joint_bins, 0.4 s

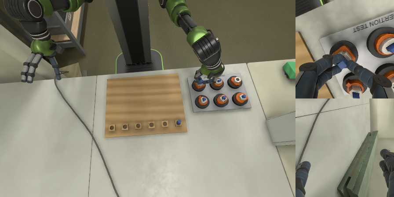R joints 14 -17 138 0 -103 0, 460 -317 255, 82 -21 -53, 51 -13 85, 126, tips 0 -75 146, 12 74 147, -12 74 147. L joints 14 -4 104 -28 -77 -128, 447 359 72, -3 -6 -100, 42 91 -6, 6, tips 0 11 145, 12 -12 146, -12 -12 146. Torso joints 645. Base. Camera 771 99 742, -36 -3 -93, 7 100 -6

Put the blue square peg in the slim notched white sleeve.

128 128 128 128 128 128 255 128 128 128 128 128 128 128 128 128 128 128 127 128 129 128 0 128 131 129 128 125 129 128 126 129 128 128 128 128
